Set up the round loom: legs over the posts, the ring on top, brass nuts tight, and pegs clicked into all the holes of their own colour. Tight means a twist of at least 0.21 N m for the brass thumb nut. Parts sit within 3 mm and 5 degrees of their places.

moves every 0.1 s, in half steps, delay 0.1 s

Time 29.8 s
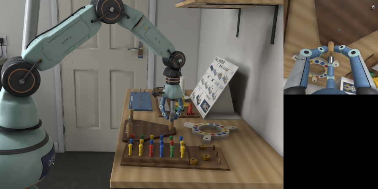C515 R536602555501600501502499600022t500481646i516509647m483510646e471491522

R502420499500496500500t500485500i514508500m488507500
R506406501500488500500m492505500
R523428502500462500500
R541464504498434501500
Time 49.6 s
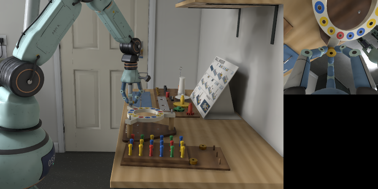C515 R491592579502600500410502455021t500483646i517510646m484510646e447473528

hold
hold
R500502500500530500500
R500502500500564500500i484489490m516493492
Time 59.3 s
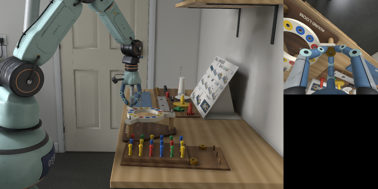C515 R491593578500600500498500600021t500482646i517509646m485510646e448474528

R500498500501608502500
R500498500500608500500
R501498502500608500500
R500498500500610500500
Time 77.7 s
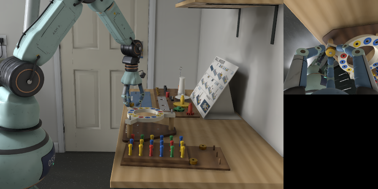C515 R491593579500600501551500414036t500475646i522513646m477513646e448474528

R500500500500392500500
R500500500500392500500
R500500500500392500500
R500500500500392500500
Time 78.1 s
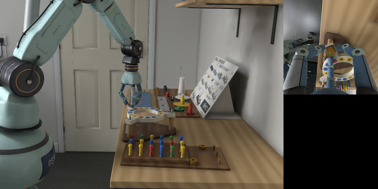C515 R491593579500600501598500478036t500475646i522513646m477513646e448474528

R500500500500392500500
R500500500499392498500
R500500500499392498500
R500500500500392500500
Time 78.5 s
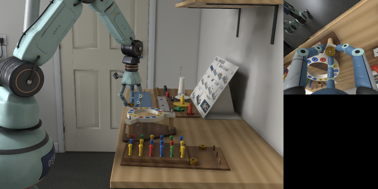C515 R491593579500600501583499556036t500475646i522513646m477513646e448474528

R500500500500392500500
R500500500500394500500
R500500500500394500500
R500500500500394500500
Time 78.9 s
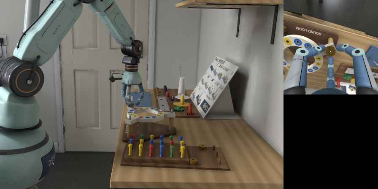C515 R491593579500600501516499599036t500475646i522513646m477513646e448474528

R500500500499394498500
R500500500499390498500
R500500500500392500500
R500500500500394500500
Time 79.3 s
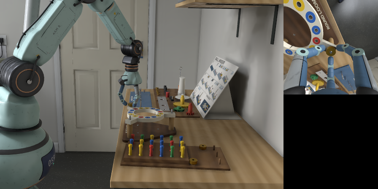C515 R491593579500600501438500579036t500475646i522513646m477513646e448474528

R500500500500394500500
R500500500500392500500
R500500500500392500500
R500500500502396499500
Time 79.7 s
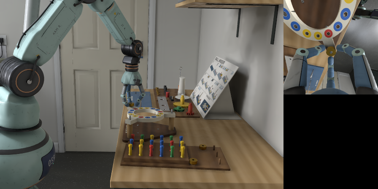C515 R491593579500600501400500509036t500475646i522513646m477513646e448474528

R500500500502408499500
R499498498499424498500
R500500500499454498500
R500500500500484500500
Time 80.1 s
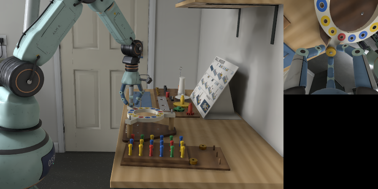C515 R491593578500600501418500443036t500475646i522513646m477513646e448474528

R500500500
hold
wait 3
R500502500t500504500i496498500m504498500
R500504500
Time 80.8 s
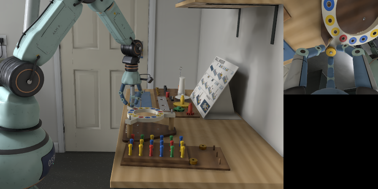C515 R491593579500600501422500438036t500475646i522513646m477513646e448474528

Rt500504500i496498500m504498500
Rt500504500i496498500m504498500
Rt500504500i496498500m504498500
R500500500500504500500t500504500i496497500m504498500
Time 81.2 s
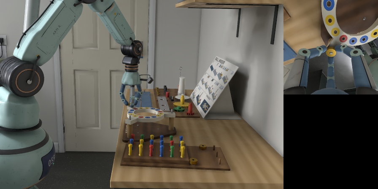C515 R491594578500600501422500438027t500479646i518511646m482511646e448474528

R500500500500528500500t500501500i499499500m501499500
R500500500500556500500t500506497i491495495m508495495
R500500500501580502500t500512494i484492491m515490491
R498500501501592502500t500511495i484494492m514491492
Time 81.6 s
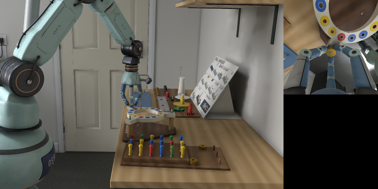C515 R491594578500600501410500456023t500481647i518509647m483510647e448474528

R498500501498598501500i484494492m514491492
R498498501498598501500t500512494i482494491m515489491
R498498501500600500500t500514493i480493489m517488489
R499498503500598500500i479493489m518488489
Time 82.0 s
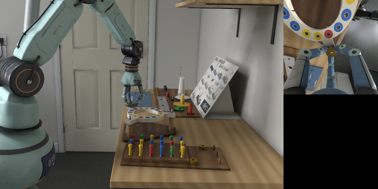C515 R491594578499600500404499526021t500482646i517508646m484510646e449474528

R499498503500596500500
R499498503500598500500
R501498502500598500500
R501498502500598500500
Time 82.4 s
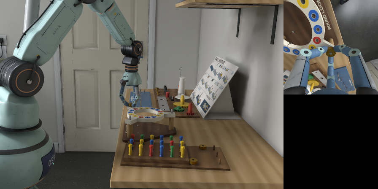C515 R491594578500600501447499585021t500482646i516508646m484509646e448474528

R501498502500598500500
R501498502500600500500
R501498502500598500500
R501498502500596500500i479494489m518488489
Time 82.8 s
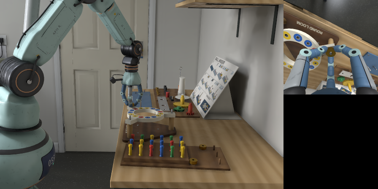C515 R491594578500600500518500598021t500482646i517508646m484509646e448474528

R501498502500586500500
R501498502500574500500
R501498502500558500500t500514493i478496489m517487489
R501498502502550499500
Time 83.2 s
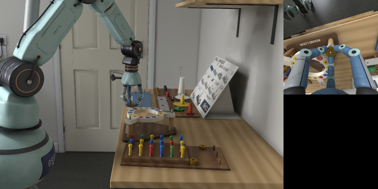C515 R491594578500600500574500567021t500482646i517507646m485510646e448474528

R501498502502552499500
R501498502500558500500i477498489m517485489
R501498502500562500500
R502498499500562500500i476500489m516483489
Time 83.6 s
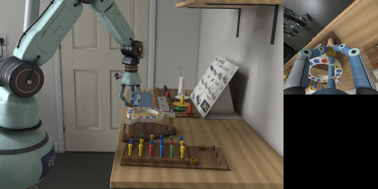C515 R491594579500600500595500532021t500482646i517506646m485512646e448474528

R502498499500562500500m514481489
R500498500500564500500
R498498501500564500500i479495489m511479489
R500498500500564500500
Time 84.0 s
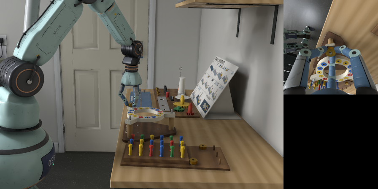C515 R491594578500600500599500487021t500481646i515510646m488513646e448474528

R500498500500564500500m510477489
R499498498500562500500t500516492i481497490m509475488
R495498496500554500500i482499491m509473488
R495498496500546500500i482502492
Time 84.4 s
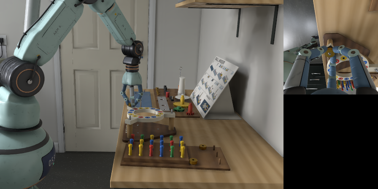C515 R492594579500600501583500444020t500481646i513506645m489516645e449474528

R494498499500528500500
R497498499i478504491
hold
hold
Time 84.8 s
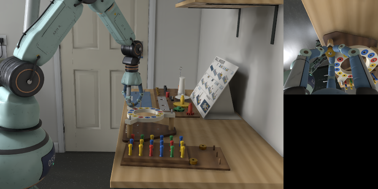C515 R491594579500600501569501428021t500482646i516505645m485513646e448474528

Rt500508497i489500496m508488495
R497496499t500501500i500499500m501500500
Rt500498500i504497500m498502500
R498498501500498500500t500496499i505499500m496502500
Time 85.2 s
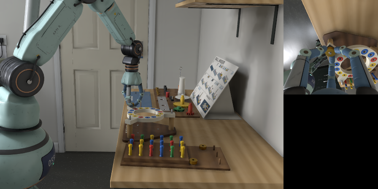C515 R491594578500600501569501427023t500480647i515510646m486513646e448474528

R498498501500486500500i505499499m495501500
R500500500500474500500
R500500500500466500500t500499500i503498500m498501500
R500500500500468500500t500499501i502501501m498500500
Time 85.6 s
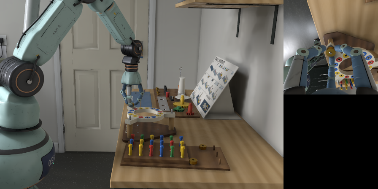C515 R491593579500600501578500437030t500477645i520509645m481515646e448474528

R500500500500480500500t500498501i502503501m498499500
hold
Ri501503500m498498500
hold
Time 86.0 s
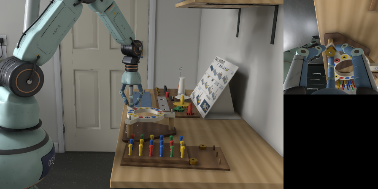C515 R491593579500600501585500448034t500475646i522511646m479514646e448474528

Ri500501500
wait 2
R499502498t500504500i496498500m504498500
R496502498498500501500
Rt500505500
R500500500t500505500i496498500m504498500
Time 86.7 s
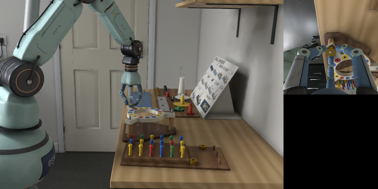C515 R490594578500600500585500447029t500478646i520511646m481511646e448474528

Rt500504500i500501500m504498500
R500500500500504500500t500505500i501501500m504498500
R500500500500518500500t500504498i495497498m504497498
R500500500500532500500t500511494i483490492m514491492
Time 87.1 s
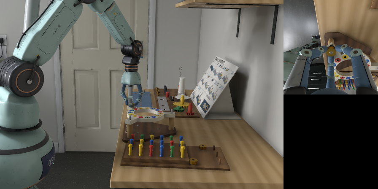C515 R490593578500600500583500445025t500482647i520511647m483510647e448474528

R500500500500546500500t500513493i481490491m516489490
R500500500500554500500t500515493i480490490m517487489
R500500500500558500500t500517492i477490488m518485488
R501500502500558500500t500519490i474490485m519481485
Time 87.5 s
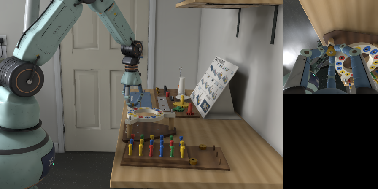C515 R490594578499600500559501419021t500483646i519507646m487513645e448474528

R501500502500558500500t500521488i470491483m520478483
R503498501500558500500t500522487i468493481m519476482
R504498499499560498500t500521488i466495481m519479484
R504498499499560498500i465497481m518479484
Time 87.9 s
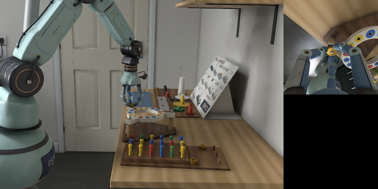C515 R490594579499600500519501402020t500483646i521502645m488511645e448474528

R502498499500558500500i467500483m520477483
R501498497500558500500i468503484m519474482
R499498496500552500500i468505484m517471482
R499498496500544500500i468508485m515468482
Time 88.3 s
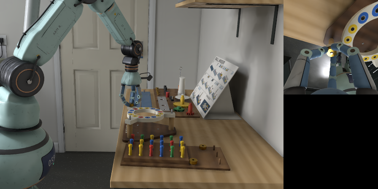C515 R491594579499600501477500403020t500484645i518498644m490516645e448474528

R499498496500526500500t501520488i467510485m514466481
Rt501520489i467512486m513465481
hold
Rt501520488m513464480
Rt501520488i467512485
Rt501520488
Rt501516492i474509490m511472486
Rt500505498i491503498m506491497
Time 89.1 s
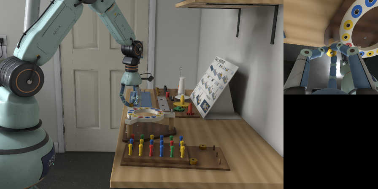C515 R491594579499600501463501407020t500484645i518498644m490516645e449474528

R497496495t500499500i501500500m499500500
Rt500497500i503502500m497501500
R499494496t500496499i503504500m494502500
R501474497t500492500i507509501m489502501
R507456493499496498500t500491500i505514501m489498501
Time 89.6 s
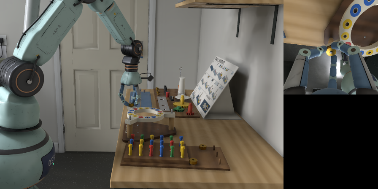C515 R491593578499600501462501407027t500479646i522498644m488517645e448474528

R532462469499478498500t500494501i502513502m492497502
R561482440498456501500t500498501i499509501m495496501
R577498425499446503500i498504501
R582506421500442500500
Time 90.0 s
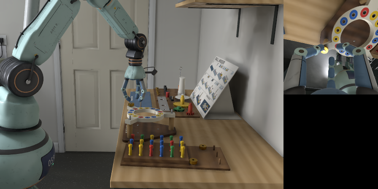C515 R497586571500600500479500402040t500472646i525512646m478515646e448471523

R580510421499442498500
R580510421499442498500
R581510423500442500500
R582510421500440500500
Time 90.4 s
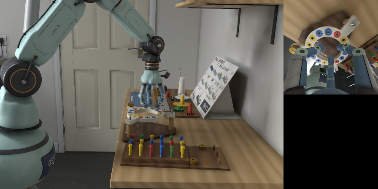C515 R515588554499600500522500402039t500472647i524513647m477514646e455474517

R581508423499440498500
R581510420499440498500
R581510423501442497500
R581510423499442498500
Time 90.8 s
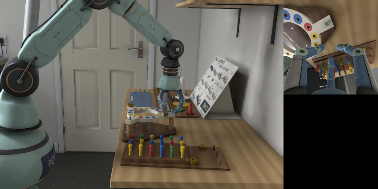C515 R533590536499600500562501422039t500472647i524513647m477514646e464481511

R580508421499442498500
R580510421500442500500
R579512424500442500500
R573518430499446498500
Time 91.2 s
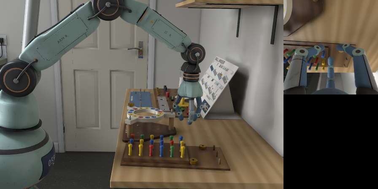C515 R550592519499600501590501456039t500472647i524513647m477514646e474490505

R545530456499466498500
R518538481499486498500
R505526497
hold
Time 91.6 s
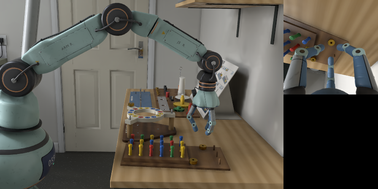C515 R561598508500600500598501481039t500472647i524513647m477514646e482501500

hold
R500500500
hold
hold
hold
